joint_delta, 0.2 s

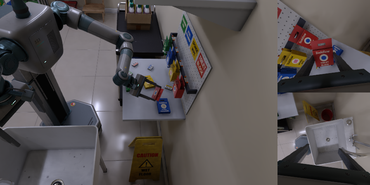R joints 2 114 21 118 -58 97 -145, 387 -463 406, 0 0 -100, 0 -100 0, 128. L joints 69 13 -85 94 11 -99 45, 771 51 137, 81 28 -52, -15 -75 -64, 78. Torso joints 766. Base. Camera 803 -638 974, -13 61 -78, 96 28 7

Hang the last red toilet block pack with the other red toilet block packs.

L462487548486376500681497 B500500500
